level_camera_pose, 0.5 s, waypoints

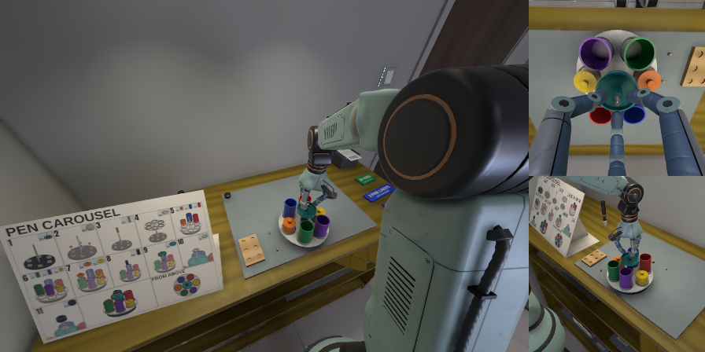R 161 476 442, -1 100 -1, -99 -1 14, 29, tips 0 -22 146, 20 11 146, -19 12 146. Base. Camera 649, 0 62 78, 100 0 0
R540619361499600499401499514029t500500500i500500500m500500500 B500500500

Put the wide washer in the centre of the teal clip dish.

R540613361499600499401499514030i501500500
